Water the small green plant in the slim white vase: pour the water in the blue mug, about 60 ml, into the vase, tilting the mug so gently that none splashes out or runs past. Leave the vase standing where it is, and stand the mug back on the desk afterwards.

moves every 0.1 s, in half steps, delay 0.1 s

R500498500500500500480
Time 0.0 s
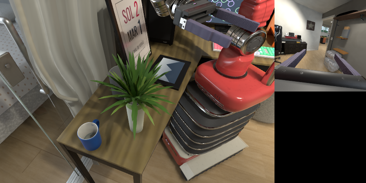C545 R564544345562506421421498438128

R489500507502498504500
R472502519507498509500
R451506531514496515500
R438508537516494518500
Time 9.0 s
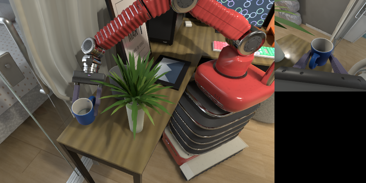C545 R443631354487564425401488507077

R494436571517516510500
R495432569515516512500
R497424567515516510500
R499418564515518510500
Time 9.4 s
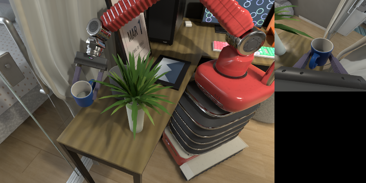C545 R441619368473571435404479516077

R498410561513520511500
R500402554509520511500
R501396546507520509500
R502392538505520508500
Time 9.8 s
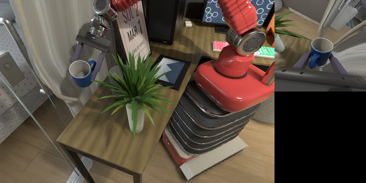C545 R441601380460574445408470527077

R503388526501520508500
R502386516499518506500
R504384504496516504500
R510384495494514503500
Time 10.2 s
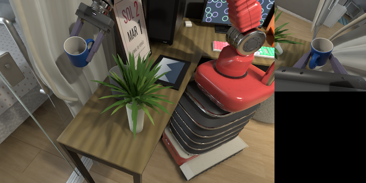C545 R441579384450572452414466538077

R521388488492510501500
R532392480492506497500
R551408472497496490500
R569424465501486486500
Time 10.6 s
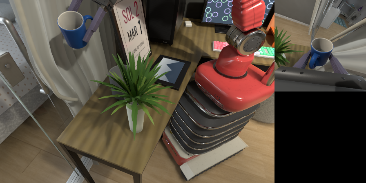C545 R446558381448570452416469545077

R577452464506476483500
R579472465510468485500
R573490466515466486500
R567496467517464488500
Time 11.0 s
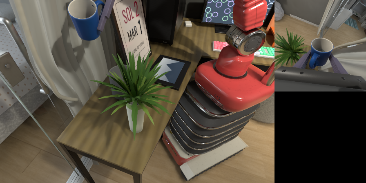C545 R461549374464578448407476528077

R559500468519464490500
R555500468519466492500
R554498464521466492500
R556496462521466490500
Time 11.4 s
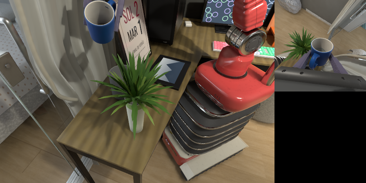C545 R473549368481586453402480503077

R556498462521466490500
R558498462519468488500
R558498462517470488500
R554500464517474488500
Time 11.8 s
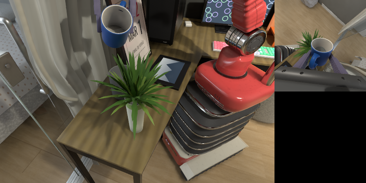C545 R484550360497593464403489478077

R549502471515478490500
R542504475511482491500
R532502480507484493500
R525502485506488495500
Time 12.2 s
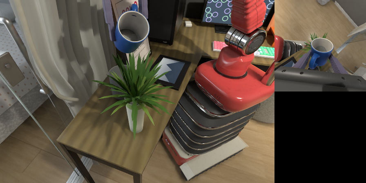C545 R494551354508596474407498463077

R513502493504494498500
hold
hold
hold
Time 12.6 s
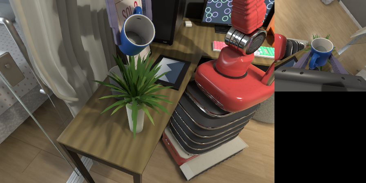C545 R496552353510597476409500459077

R500512500
R500530500
R500546504502498500500
R499550508504498502500
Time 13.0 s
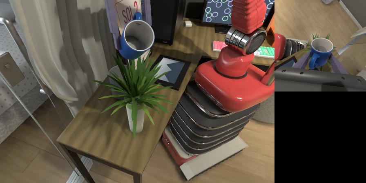C545 R496556353510597476409500459077

R495552513508500503500
R492548519513500507500
R489534525519500508500
R487518534525500511500
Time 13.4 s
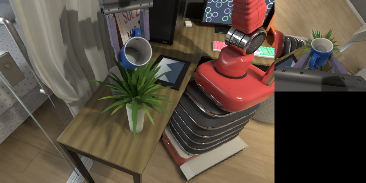C545 R495567355508598483409500459077

R484510540530500513500
R481506546530500513500
R480502542530500513500
R486498536532502515500
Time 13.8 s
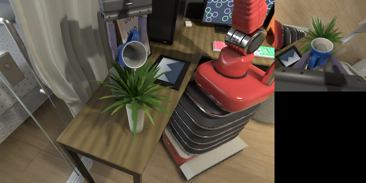C545 R491570364499600503409500459077

R492496521532500515500
R495496513528500513500
R497496506523500512500
R498498504519500510500
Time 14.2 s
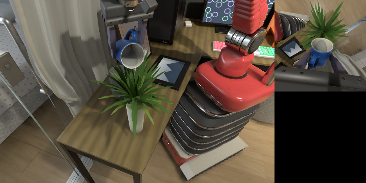C545 R489570368490597523409500459077

R500498500517500508500
R502496500515500506500
R502492500515500506500
R502490500513500507500
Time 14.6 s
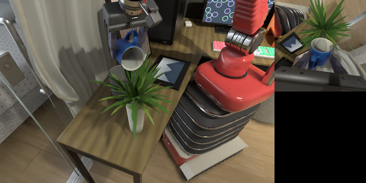C545 R489571368484593534409500459077

R502490498513500507500
R502488500513500505500
R502488498515500504500
R502488498515500506500
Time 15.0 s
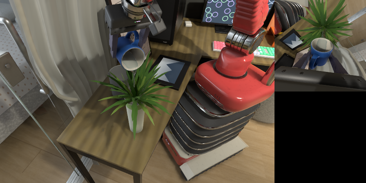C545 R489569368481588543409500459077

R502488496515500506500
R504486496515500506500
R503486494517500508500
R503486494517500508500
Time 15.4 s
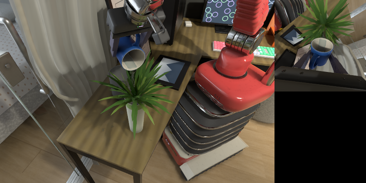C545 R489568367477582552409500459077

R504488496513500505500
hold
hold
hold
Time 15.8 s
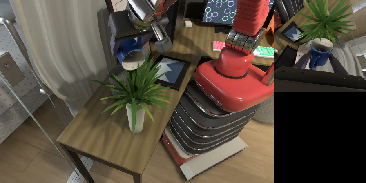C545 R490566366474578557409500459077

hold
hold
hold
hold
